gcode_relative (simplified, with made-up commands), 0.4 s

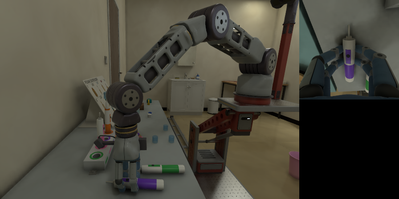R 612 -604 17, 1 5 -100, -100 8 0, 23, tips 18 -19 146, 18 20 146, -18 19 146, -18 -19 146. Camera 1013 -575 347, -98 6 -21, 5 100 2

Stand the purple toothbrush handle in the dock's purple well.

G91 G1 X-12.3 Y7.4 Z34.9 A-2.9 B-1.5 C0.5 S8.2
